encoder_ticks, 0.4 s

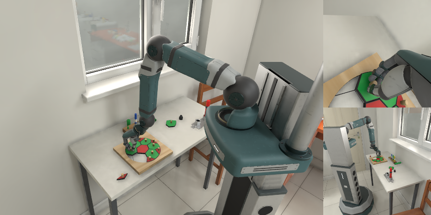R joints 39 69 109 -29 -1, 438 -289 42, -8 5 -100, 78 -62 -10, 5, tips 15 36 124, 24 56 125, 7 57 125. Torso joints 791. Base. Camera 418 620 859, -13 -84 -52, -99 12 4
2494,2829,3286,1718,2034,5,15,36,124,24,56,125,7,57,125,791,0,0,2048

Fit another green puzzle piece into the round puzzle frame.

2496,2838,3279,1715,2032,0,15,40,123,23,55,125,6,55,124,791,0,0,2048
